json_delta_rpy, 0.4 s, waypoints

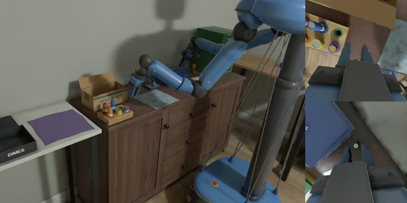R 742 -142 878, 19 34 -92, 86 -50 0, 29. L 470 583 913, 35 5 -94, 15 -99 0, 30. Base. Camera -543 1422 1511, 64 -63 -44, -67 -73 7

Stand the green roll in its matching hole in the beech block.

{"right": {"position": {"x": 4.7, "y": 7.2, "z": -18.8}, "rotation": {"roll": 0.0, "pitch": -0.2, "yaw": -0.1}}, "left": {"position": {"x": -0.3, "y": 0.6, "z": -0.1}}, "base": {"forward": -0.4, "left": 0.5, "turn_left": 0.0}}
